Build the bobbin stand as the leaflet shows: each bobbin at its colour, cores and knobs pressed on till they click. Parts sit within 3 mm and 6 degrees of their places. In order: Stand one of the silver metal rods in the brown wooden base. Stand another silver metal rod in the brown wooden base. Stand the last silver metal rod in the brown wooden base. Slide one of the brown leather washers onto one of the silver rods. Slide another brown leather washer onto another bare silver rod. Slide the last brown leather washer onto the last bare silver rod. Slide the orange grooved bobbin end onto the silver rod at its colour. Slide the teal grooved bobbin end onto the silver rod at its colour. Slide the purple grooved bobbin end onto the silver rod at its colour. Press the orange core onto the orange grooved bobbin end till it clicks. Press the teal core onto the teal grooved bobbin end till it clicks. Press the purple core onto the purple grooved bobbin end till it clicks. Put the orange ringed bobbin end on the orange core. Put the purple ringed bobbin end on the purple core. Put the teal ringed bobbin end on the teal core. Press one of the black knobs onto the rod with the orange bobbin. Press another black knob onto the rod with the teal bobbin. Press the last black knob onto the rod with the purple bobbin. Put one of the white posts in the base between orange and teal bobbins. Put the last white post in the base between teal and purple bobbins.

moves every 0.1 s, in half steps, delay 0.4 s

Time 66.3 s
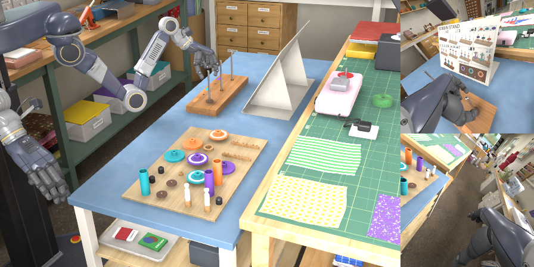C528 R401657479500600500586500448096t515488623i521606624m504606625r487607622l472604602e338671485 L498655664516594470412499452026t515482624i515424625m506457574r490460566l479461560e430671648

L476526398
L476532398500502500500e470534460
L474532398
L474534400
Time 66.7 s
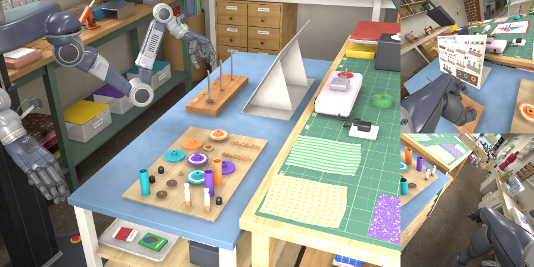C528 R401657479500600500586500448096t515488623i521606624m504606625r487607622l472604602e338671485 L494648648516594470412499452026t515482624i515424625m506457574r490460566l479461560e432671640

L476534398
L476532398
L474532398
L474534400
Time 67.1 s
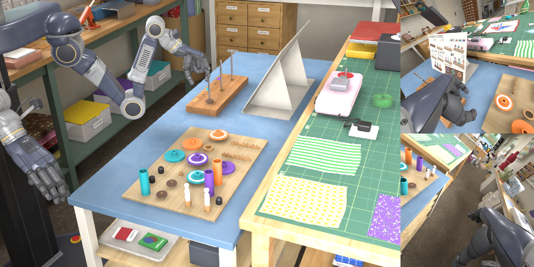C528 R401657479500600500586500448096t515488623i521606624m504606625r487607622l472604602e338671485 L489656626516594470412500453026t515482624i515424625m506457574r490460566l479461560e425679631

L476534400
L476534398
L476532398
L476532400e489502477
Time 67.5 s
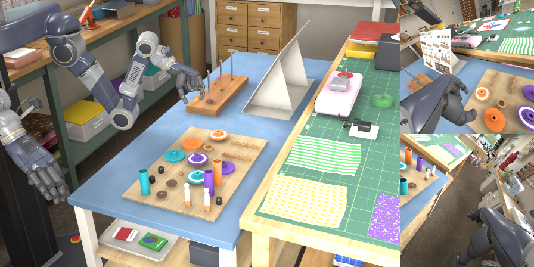C528 R401657479500600500586500448096t515488623i521606624m504606625r487607622l472604602e338671485 L484663603516594470412500453026t515482624i515424625m506457574r490460566l479461560e418683623

L476534400e493500478
L476534400e496498472
L474532400
L474532400
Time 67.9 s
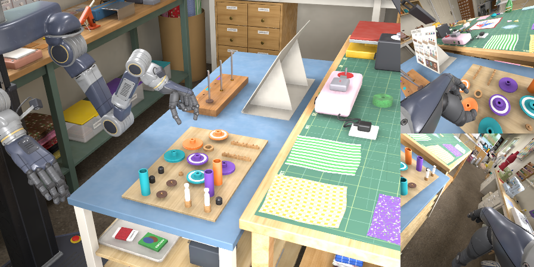C528 R401657479500600500586500448096t515488623i521606624m504606625r487607622l472604602e338671485 L478671578516594470412500453026t515482624i515424625m506457574r490460566l479461560e414685617

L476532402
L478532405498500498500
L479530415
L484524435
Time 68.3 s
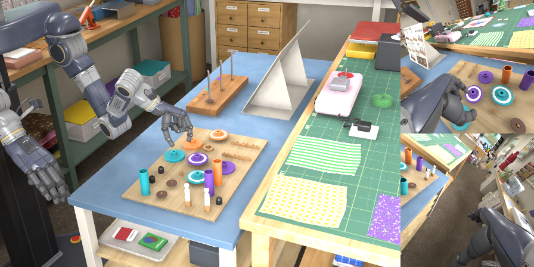C528 R401657479500600500586500448096t515488623i521606624m504606625r487607622l472604602e338671485 L473679556515594470412500453026t515482624i515424625m506457574r490460566l479461560e414683610

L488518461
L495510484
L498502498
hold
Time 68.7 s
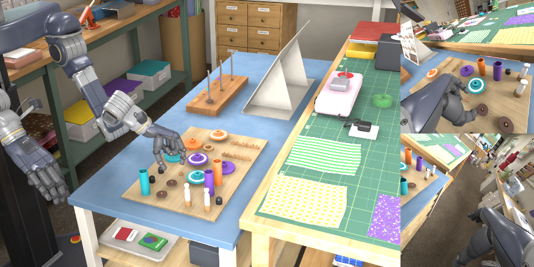C528 R401657479500600500586500448096t515488623i521606624m504606625r487607622l472604602e338671485 L469686537516594470412500452026t515482624i515424625m506457574r490460566l479461560e414681601

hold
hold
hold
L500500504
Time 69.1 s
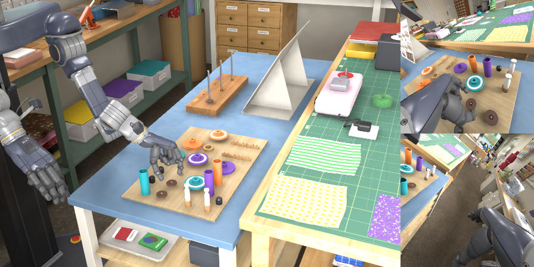C528 R401657479500600500586500448096t515488623i521606624m504606625r487607622l472604602e338671485 L469687534516594470412500453026t515482624i515424625m506457574r490460566l479461560e413680600

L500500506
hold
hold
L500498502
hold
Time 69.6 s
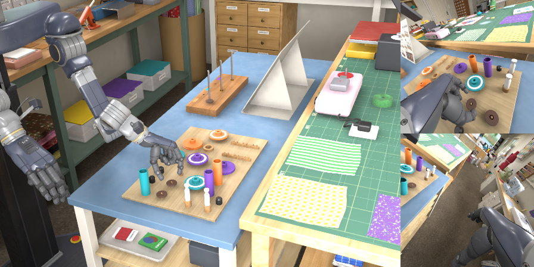C528 R401657479500600501586500448096t515488623i521606624m504606625r487607622l472604602e338671485 L469687535516594470412500453026t515482624i515424625m506457574r490460566l479461560e413680601

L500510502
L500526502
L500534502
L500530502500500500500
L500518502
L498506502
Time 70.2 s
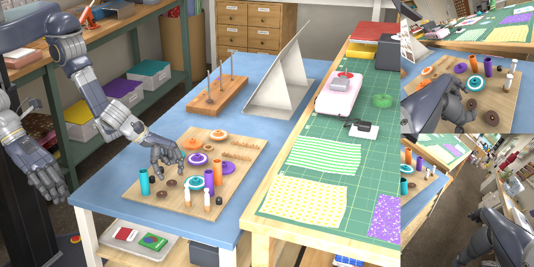C528 R401657479500600501586500448096t515488623i521606624m504606625r487607622l472604602e338671485 L469690535516594470412500453026t515482624i515424625m506457574r490460566l479461560e412681602

hold
Lt500499500i500502500
L500498502t500496500i500505500
hold
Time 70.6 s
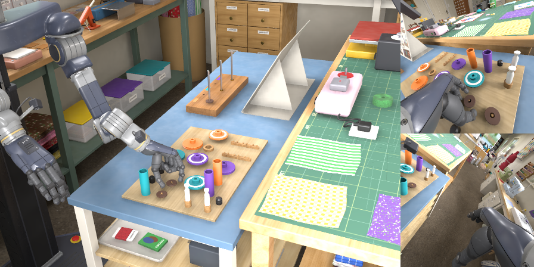C528 R401657479500600501586500448096t515488623i521606624m504606625r487607622l472604602e338671485 L469695535516594470412500453026t515482624i515424625m506457574r490460566l479461560e411682603

Lt500496500i500505500
Lt500497500i500505500
Lt500497500i500505500
Lt500497500i500505500
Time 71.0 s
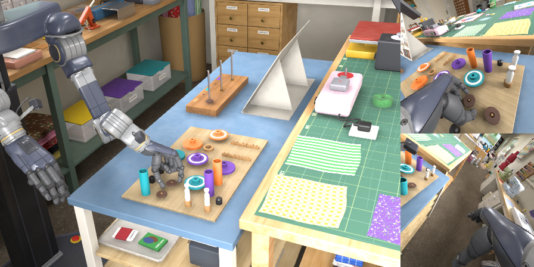C528 R401657479500600501586500448096t515488623i521606624m504606625r487607622l472604602e338671485 L469695535516594470412500453022t515479624i515428625m506457574r490460566l479461560e411683603

Lt500501500i500501500
Lt500497500i500505499r500500499
Lt500492498i501509497m500500497r500500497l500500498
Lt500488498i501511497l501500497
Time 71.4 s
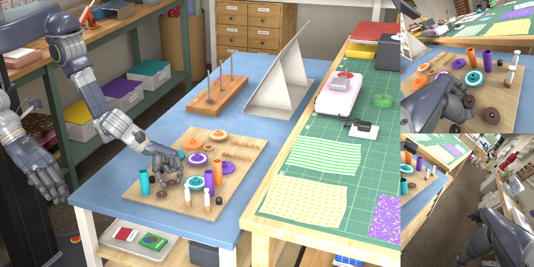C528 R401657479500600501586500448096t515488623i521606624m504606625r487607622l472604602e338671485 L469695535516594470412500453017t515476624i515432626m506457574r490460566l479461560e411682603

Lm500500497r500500497
Lt501488498i501510498m500500497r500500497l501499497
Lt501488497m500500497r500500497
Lm500500497r500500497l500500498
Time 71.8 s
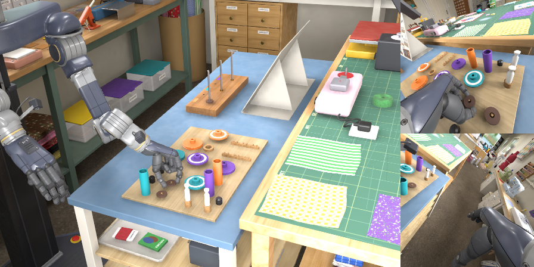C528 R401657479500600501586500448096t515488623i521606624m504606625r487607622l472604602e338671485 L469695535516594470412500453015t515476624i515434625m506457571r490460563l479461557e411682603

L500490502i502511497m500500497r500500497l500500498
L500480502
L498468502t501490498m500500497r500499498l500499498
L498460502
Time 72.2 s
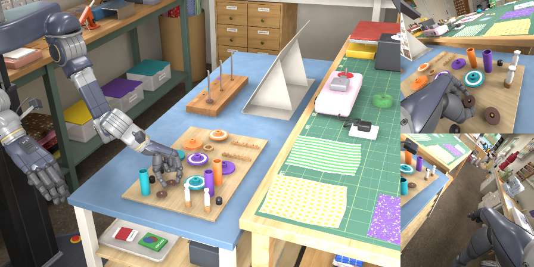C528 R401657479500600501586500448096t515488623i521606624m504606625r487607622l472604602e338671485 L469694535516594470412500453015t515475624i515433626m507456568r490460560l479460554e411682603

L500460502e521484489
L500464502m500499498r499499499l500499499
L500476502
hold
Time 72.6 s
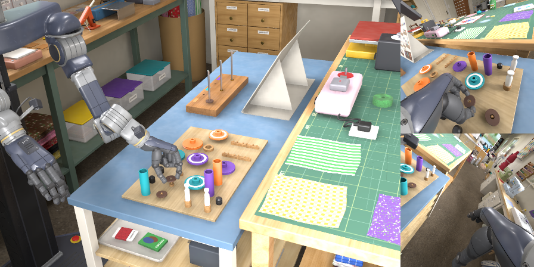C528 R401657479500600501586500448096t515488623i521606624m504606625r487607622l472604602e338671485 L469688535516594470412500453015t515475624i516434625m507456565r491459558l479459552e413681601

L498498502r500499499l500500499
hold
L500498504
L503490516
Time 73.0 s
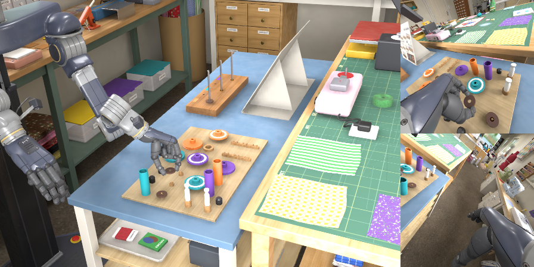C528 R401657479500600501586500448096t515488623i521606624m504606625r487607622l472604602e338671485 L469683535516594470412500453016t515475624i516434625m507455563r490458557l478458551e415679600

L508478535
L514470561
L521464583
L524460596
L524460598
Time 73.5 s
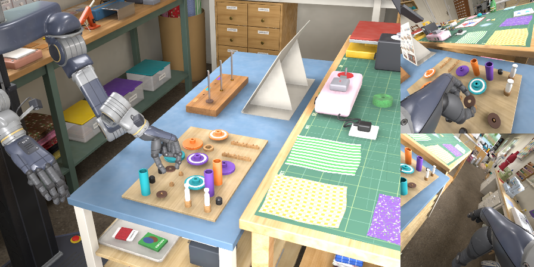C528 R401657479500600501586500448096t515488623i521606624m504606625r487607622l472604602e338671485 L470681538516594470412500453016t515475624i516434625m507455563r490458556l478458551e416679601

L524460598
L524460598
L524460598
L524460598e524492533
